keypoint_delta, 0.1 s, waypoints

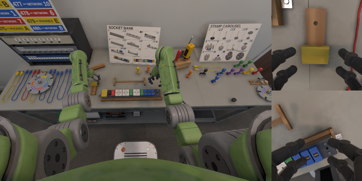R 146 665 441, 0 100 0, 93 0 -37, 39, tips 18 -28 147, 18 27 146, -18 27 146, -18 -27 146. L -337 740 494, 0 100 0, -100 0 -1, 73, tips 18 45 146, 18 -44 146, -18 -44 146, -18 44 146. Base. Camera 791, 0 87 49, 100 0 0

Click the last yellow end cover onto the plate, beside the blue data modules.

R500500500497501503505501499t500500500i500500500m500500500r500501500 L500501500501499500501499499t500500500i500500500m500500500r500500500 B500501500
